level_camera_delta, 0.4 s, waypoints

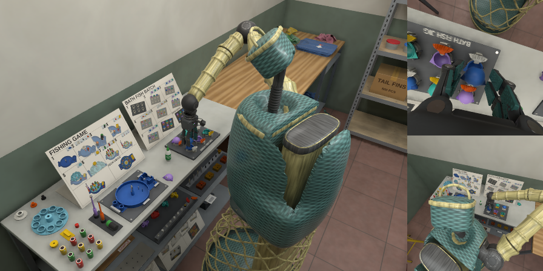R -44 1053 1326, 0 100 0, -55 0 -83, 57. Camera 1137, 2 61 79, 100 -3 0

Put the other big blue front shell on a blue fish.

R504526500500500500490
